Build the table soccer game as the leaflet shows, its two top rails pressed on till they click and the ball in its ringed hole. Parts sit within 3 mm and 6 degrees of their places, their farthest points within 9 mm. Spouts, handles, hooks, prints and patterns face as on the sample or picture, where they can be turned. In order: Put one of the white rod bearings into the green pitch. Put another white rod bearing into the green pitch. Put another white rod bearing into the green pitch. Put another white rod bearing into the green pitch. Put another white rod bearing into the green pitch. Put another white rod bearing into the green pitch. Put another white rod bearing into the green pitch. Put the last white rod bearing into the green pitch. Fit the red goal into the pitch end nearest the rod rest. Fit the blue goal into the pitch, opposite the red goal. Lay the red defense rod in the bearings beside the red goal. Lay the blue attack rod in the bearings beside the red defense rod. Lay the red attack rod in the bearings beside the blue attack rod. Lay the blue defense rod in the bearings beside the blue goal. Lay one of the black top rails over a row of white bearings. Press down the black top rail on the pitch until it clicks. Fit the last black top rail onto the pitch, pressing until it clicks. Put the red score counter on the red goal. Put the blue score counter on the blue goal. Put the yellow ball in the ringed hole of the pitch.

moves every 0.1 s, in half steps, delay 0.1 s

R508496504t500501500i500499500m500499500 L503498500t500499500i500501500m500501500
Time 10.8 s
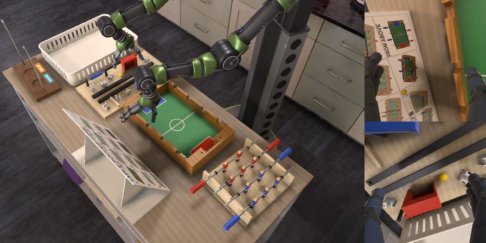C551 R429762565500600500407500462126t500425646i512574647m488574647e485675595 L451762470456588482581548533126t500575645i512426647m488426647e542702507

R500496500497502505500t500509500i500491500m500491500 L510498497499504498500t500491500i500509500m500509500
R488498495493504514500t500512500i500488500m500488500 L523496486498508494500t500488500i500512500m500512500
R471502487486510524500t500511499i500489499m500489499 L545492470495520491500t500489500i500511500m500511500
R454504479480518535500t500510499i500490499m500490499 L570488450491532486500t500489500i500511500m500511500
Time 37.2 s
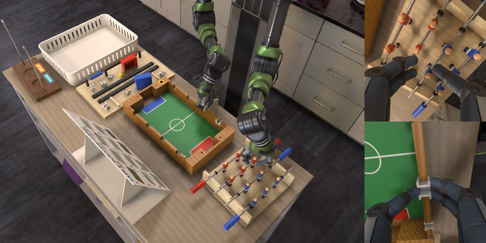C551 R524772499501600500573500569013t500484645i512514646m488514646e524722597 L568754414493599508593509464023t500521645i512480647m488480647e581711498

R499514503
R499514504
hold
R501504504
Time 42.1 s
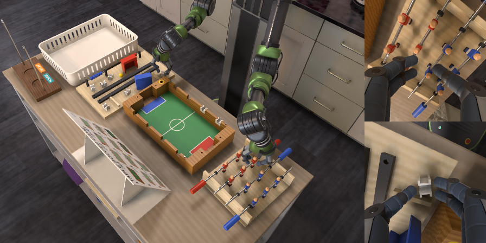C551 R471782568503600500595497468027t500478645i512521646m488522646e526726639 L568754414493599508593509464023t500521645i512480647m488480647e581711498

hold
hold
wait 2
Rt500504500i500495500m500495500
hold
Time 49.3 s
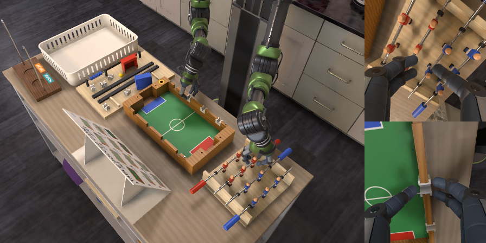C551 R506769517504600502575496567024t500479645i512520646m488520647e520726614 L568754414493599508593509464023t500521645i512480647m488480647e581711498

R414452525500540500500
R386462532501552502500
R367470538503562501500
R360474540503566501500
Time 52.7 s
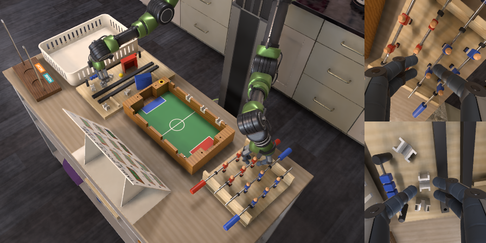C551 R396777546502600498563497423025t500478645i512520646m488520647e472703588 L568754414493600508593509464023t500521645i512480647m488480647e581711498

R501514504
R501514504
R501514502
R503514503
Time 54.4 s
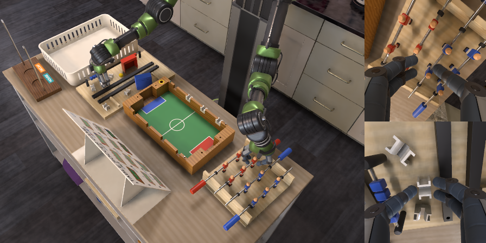C551 R396782546502600498563497423025t500478645i512520646m488520647e471702587 L568754414493600508593509464023t500521645i512480647m488480647e581711498

hold
Rt500503500i500497500m500497500
Rt500505500i500495500m500495500
Rm500495500
Rt500505500i500495500m500495500
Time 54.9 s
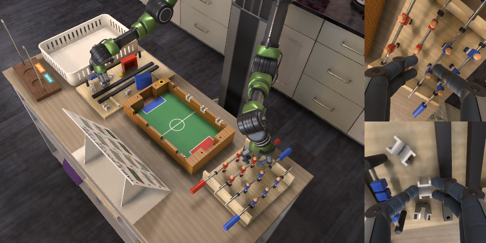C551 R396782547502600498563497423017t500482645i512516647m488517647e471702587 L568754414493600508593509464023t500521645i512480647m488480647e581711498

Rt500499500i500495500m500498500
Rt500505498i500497499m500496499
Rt500511496i500493497m500492497
Rt500517493i500490495m500488495
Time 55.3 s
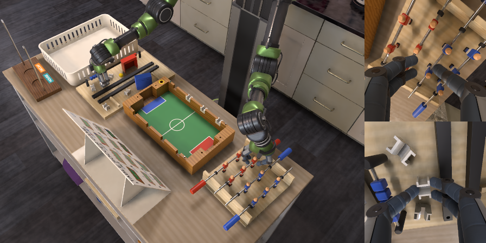C551 R396782547502600498563497423015t500483645i512515647m488515647e471702587 L568754414493599508593509464023t500521645i512480647m488480647e581711498

Ri500489495
R503490503t500515493i500488495m500488495
R503478503t500515494i500489496
R503458501
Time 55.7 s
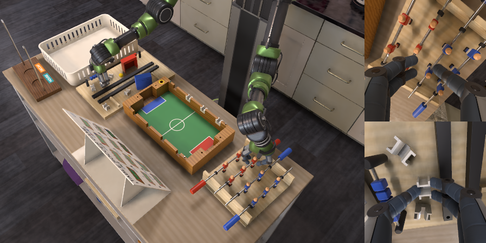C551 R396781547502600498563497423013t500485645i512514646m488515646e471703587 L568754414493600508593509464023t500521645i512480647m488480647e581711498

R504442499500498500500
R515432487500490500500
R531434471500480500500
R554444445500462500500
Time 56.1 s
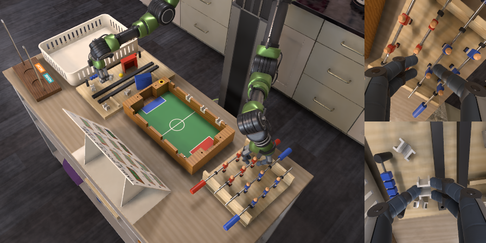C551 R398771545502600498567497426013t500485645i512514646m488515646e474706589 L568754414493600508593509464023t500521645i512480647m488480647e581711498

R574458422500448500500
R587466405500436500500
R595472396500430500500
R598474391500428500500
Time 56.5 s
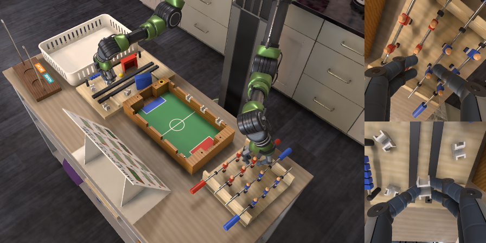C551 R412765528502600499589498455013t500485645i512514646m488515646e483709587 L568754414493599508593509464023t500521645i512480647m488480647e581711498

R600476391500428500500
R600478391498428501500
R600482391498428501500
R600488391498428501500
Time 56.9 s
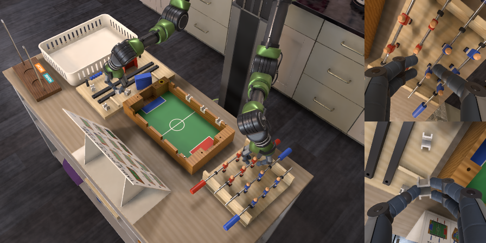C551 R426762512502600500599498489013t500485645i512514646m488515646e491710583 L568754414493599508593509464023t500521645i512480647m488480647e581711498

R600492391500428500500
R600496391499428498500
R600496391499428498500
R600498391499428498500
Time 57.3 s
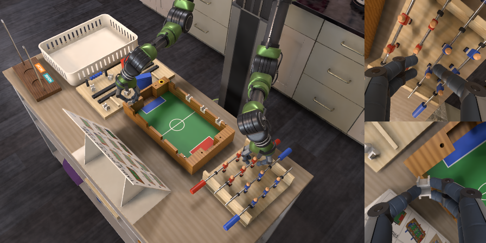C551 R442761494502600501595498530012t500485645i512514646m488514646e496708576 L568754414493599508593509464023t500521645i512480647m488480647e581711498

R598500393499430498500
R589506403497438499500
R577514419497448499500
R554520445497464499500
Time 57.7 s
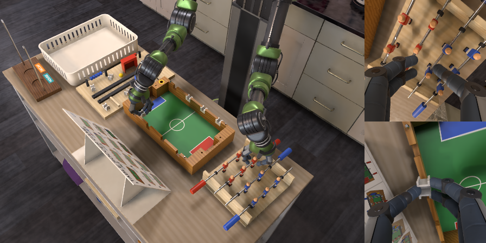C551 R457762477502600503579497562012t500485645i512514646m488514646e499703568 L568754414493599508593509464023t500521645i512480647m488480647e581711498

R533522466497478499500
R517518486
hold
hold
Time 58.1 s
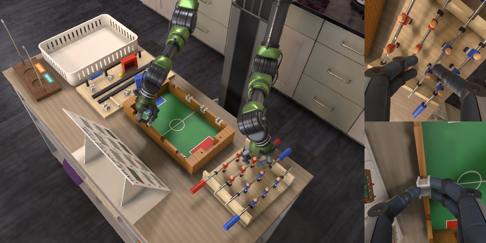C551 R461766472502600502572497569012t500485645i512514646m488514646e500701566 L568754414493599508593509464023t500521645i512480647m488480647e581711498

hold
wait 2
R499498504494502506500
R500500506487502512500
R500504506487502512500
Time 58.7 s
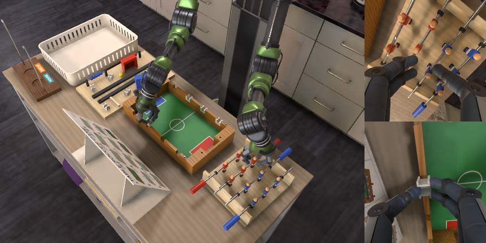C551 R461766472500600499573501569012t500485645i512514646m488514646e501703568 L568754414493599508593509464023t500521645i512480647m488480647e581711498

R500508506
R499510504
R501514504
R501516502
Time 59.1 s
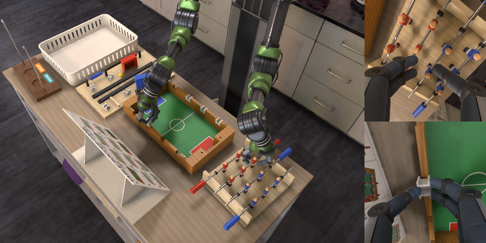C551 R461767473496600496573506568012t500485645i512514646m488514646e502705570 L568754414493599508593509464023t500521645i512480647m488480647e581711498

R501514502
R501514502
R499514504
R499512504
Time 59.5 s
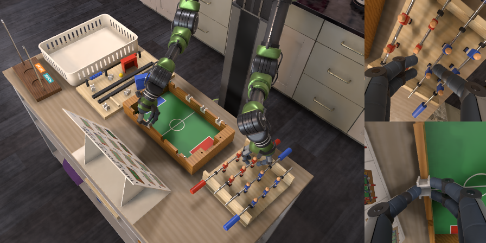C551 R461770473496600496573505568012t500485645i512514646m488514646e502705569 L568754414493599508593509464023t500521645i512480647m488480647e581711498

R499512504
R501514502
R501514502
R501512502
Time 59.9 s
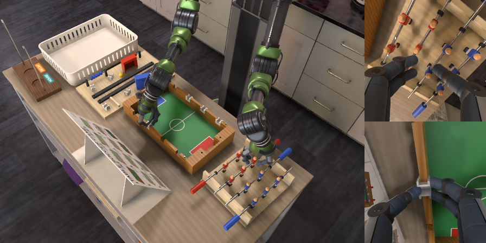C551 R461772473496600496573505568012t500485645i512514646m488514646e502705569 L568754414493599508593509464023t500521645i512480647m488480647e581711498

R501508504
hold
hold
hold
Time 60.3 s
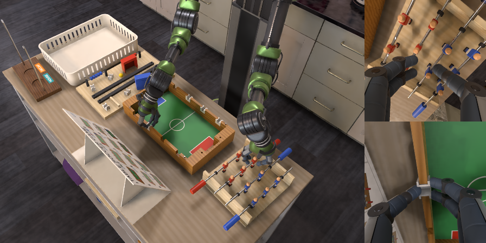C551 R461774473496600496573506568012t500485645i512514646m488514646e502705569 L568754414493599508593509464023t500521645i512480647m488480647e581711498

hold
Rt500507498i500493498m500493498
R499498503t500501500i500499500m500499500
Rt500499500i500501500m500501500
Rt500498500i500503500m500503500
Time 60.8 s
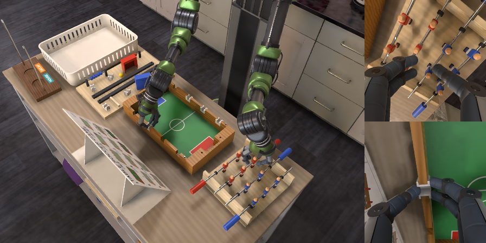C551 R461774473496600496573506568014t500484645i512515646m488516647e502704569 L568754414493599508593509464023t500521645i512480647m488480647e581711498

Rt500496500i500504500m500504500
Rt500494500i500506500m500506500
Rt500494500
R501498504i500504500
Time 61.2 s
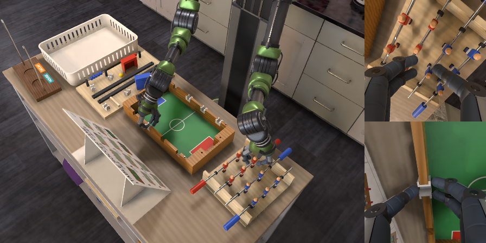C551 R461774472496600496573506568026t500478645i512521646m488521647e502704569 L568754414493599508593509464023t500521645i512480647m488480647e581711498

Rm500502500
hold
R501494504
R501486504
R497470505
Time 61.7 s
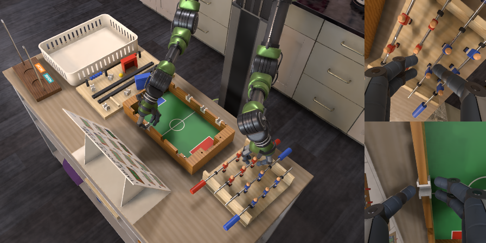C551 R461774473496600496573506568029t500476645i512523646m488523647e502705569 L568754414493599508593509464023t500521645i512480647m488480647e581711498

R494454506
R478446517502500499500
R455450531504500501500
R429462548507502502500
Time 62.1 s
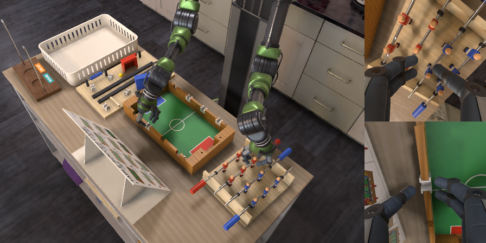C551 R459767474496600496573505568029t500476645i512523646m488523647e501706571 L568754414493599508593509464023t500521645i512480647m488480647e581711498

R404478562509502501500
R387490574509502501500
R378496579511502503500
R377500581511502503500
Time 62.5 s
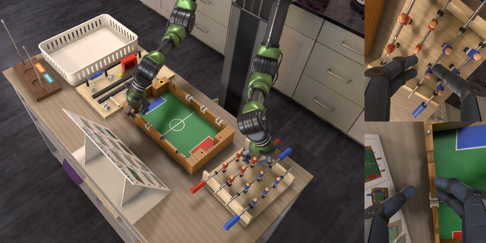C551 R444764483496600501574503568029t500476645i512523646m488523647e495707574 L568754414493599508593509464023t500521645i512480647m488480647e581711498

R377502581511502503500
R377510581511502503500
R378520579511502503500
R385530574509500503500
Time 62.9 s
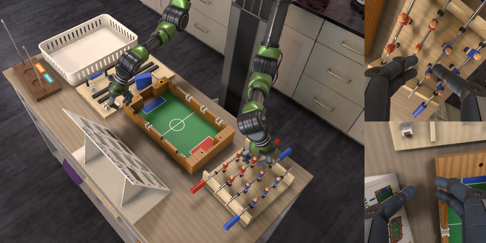C551 R424765496494600507574499567029t500476645i512523646m488523647e486705577 L568754414493599508593509464023t500521645i512480647m488480647e581711498

R402542567509500503500
R424546551
R452542534505500503500
R473530521
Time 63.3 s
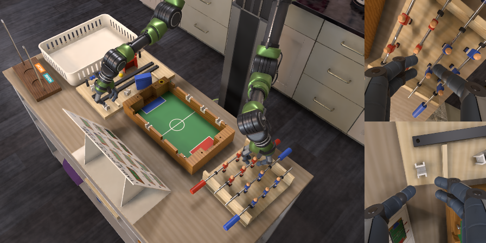C551 R408772506493599512574497567029t500476645i512523646m488523647e479701577 L568754414493599508593509464023t500521645i512480647m488480647e581711498

R489516512
hold
hold
hold
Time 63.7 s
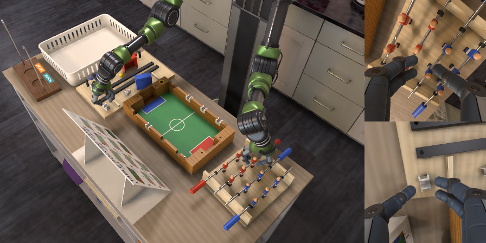C551 R406775507493599513574497567029t500476645i512523646m488523647e478700577 L568754414493599508593509464023t500521645i512480647m488480647e581711498

R501508504
R501516504
R501530504
R503540501
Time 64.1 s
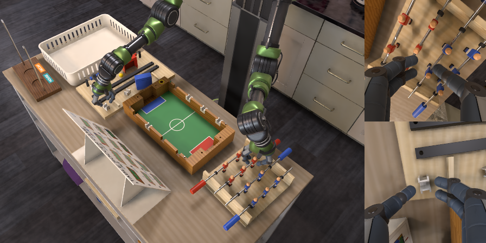C551 R406777507492599513574497567029t500476645i512523646m488523647e477700576 L568754414493599508593509464023t500521645i512480647m488480647e581711498

R503540503
R503532503
R501518504
R501508504
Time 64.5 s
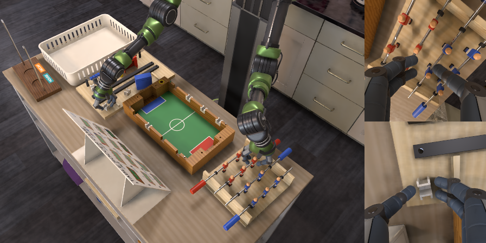C551 R406783507493599513574497567029t500476645i512523646m488523647e476697574 L568754414493599508593509464023t500521645i512480647m488480647e581711498

hold
hold
hold
Rt500503500i500496500m500496500
Rt500504500i500495500m500495500
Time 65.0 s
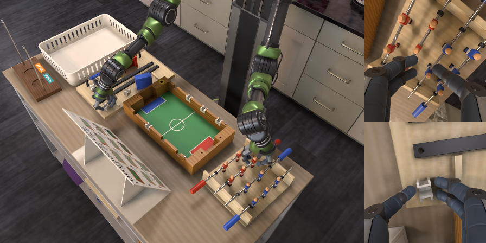C551 R406784507492599513574497567028t500477645i512522646m488522647e475696574 L568754414493599508593509464023t500521645i512480647m488480647e581711498

Rt500504500m500495500
Rt500504500i500495500m500495500
Rt500504500i500495500m500495500
Rt500504500i500495500m500495500
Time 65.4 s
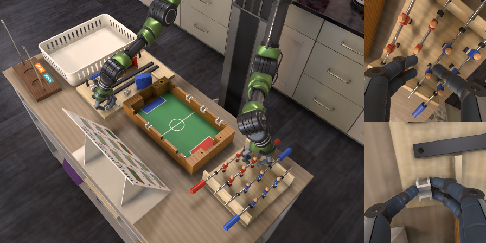C551 R406784507492599513574497567017t500482645i512516647m488517647e475696574 L568754414493599508593509464023t500521645i512480647m488480647e581711498

Rt500499500i500495500m500499500
Rt500503499i500498499m500496499
Rt500510496i500494497m500492497
Rt500516493i500490495m500488495
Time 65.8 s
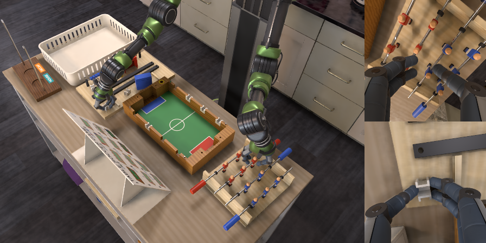C551 R406784507493599513574497567015t500482645i512514646m488515647e475696574 L568754414493599508593509464023t500521645i512480647m488480647e581711498

R501496504t500516494i500489496m500488495
R501488504t500515494i500489496m500487495
R501476504499502503500
R501456504499504503500
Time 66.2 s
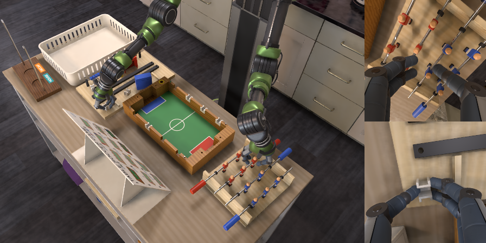C551 R406782507492599513575497567014t500484644i512514646m488515647e476697575 L568754414493599508593509464023t500521645i512480647m488480647e581711498

R505438503
R516420497
R532414490
R558408477500498500500
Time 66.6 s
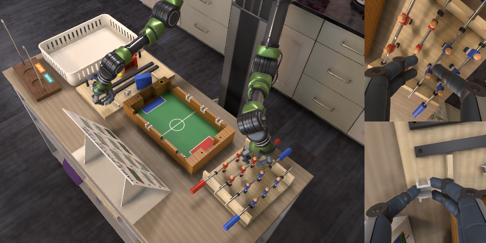C551 R409770506492599513576498565014t500484644i512514646m488515647e480702578 L568754414493599508593509464023t500521645i512480647m488480647e581711498

R580410466500496500500
R599422460
R608440455501496497500
R613474454501496497500
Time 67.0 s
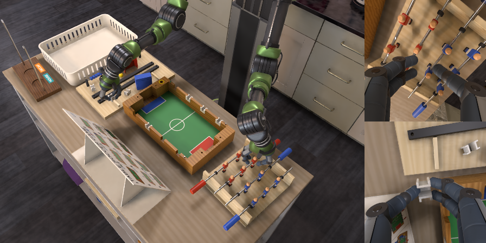C551 R422759500491599513574498567014t500484644i512514646m488515647e488706578 L568754414493599508593509464023t500521645i512480647m488480647e581711498

R615504451
R606532456500496500500
R591548463
R564548476
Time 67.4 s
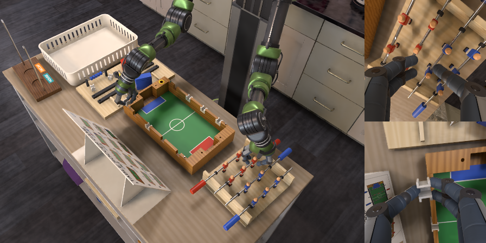C551 R439762492491599513573498568014t500484644i512514646m488515647e495707575 L568754414493599508593509464023t500521645i512480647m488480647e581711498

R539540485
R517524495
hold
hold
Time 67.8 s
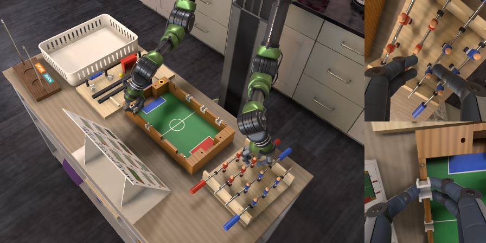C551 R444767490491599513573498569014t500484644i512514646m488515647e497707575 L568754414493599508593509464023t500521645i512480647m488480647e581711498

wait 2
R499500504501502497500
R499500503502506493500
R499504503502508493500
R499508503
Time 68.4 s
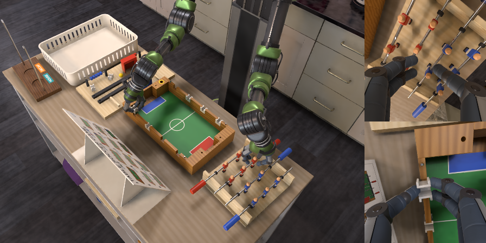C551 R444767490493599514574496567014t500484644i512514646m488515647e496706573 L568754414493599508593509464023t500521645i512480647m488480647e581711498

R501512504501504497500
R501512504
R501512504
R501514502
